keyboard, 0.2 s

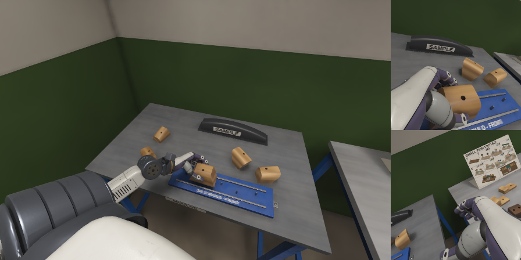R 538 406 35, -45 57 69, 84 0 54, 82, tips 15 -1 125, 21 95 126, 4 95 125, -12 96 122, -28 96 106. L 34 559 359, 78 58 -25, -32 1 -95, 51, tips 15 -12 125, 21 -78 126, 4 -78 126, -12 -78 122, -28 -78 109. Base. Camera 1534, 0 68 74, 100 0 0

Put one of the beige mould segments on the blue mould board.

L> f3 k1 x15 thumb 0 2 0
